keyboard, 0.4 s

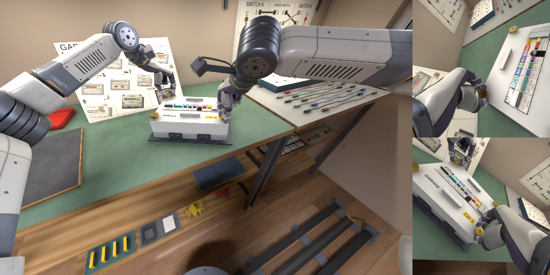R 59 239 378, 0 100 -1, -15 1 99, 18, tips 15 30 124, 24 63 125, 6 63 125, -10 40 61, -21 40 56. L -162 239 546, -1 100 -1, -65 -1 -76, 18, tips 15 -30 124, 24 -63 125, 6 -63 125, -9 -40 61, -21 -40 56. Base. Head -2 41. Camera 336, 0 66 75, 100 0 0

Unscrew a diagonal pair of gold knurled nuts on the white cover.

R> q43 x15 ring 0 0 -3 little -1 1 -3 L> f1 q43 x15 thumb 1 -5 -2 index 0 2 0 middle 0 2 -1 ring 0 -1 -4 little -1 -1 -3
